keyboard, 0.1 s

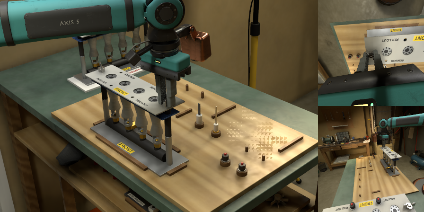R -8 555 1031, 0 100 0, -76 0 65, 16. Camera 1608, -2 48 87, 100 5 0

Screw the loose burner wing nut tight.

> e11 x16
